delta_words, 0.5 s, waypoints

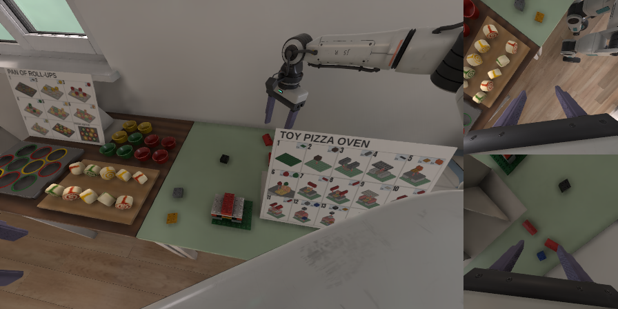R 172 391 468, 0 100 0, -52 1 86, 88. L -427 355 44, 0 100 0, 58 0 -81, 76. Base. Head -20 50. Camera 533, 0 77 64, 100 0 0

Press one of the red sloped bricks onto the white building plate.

R right 1 down 94 away 64 cw 22 L right 0 B500500500 E501500
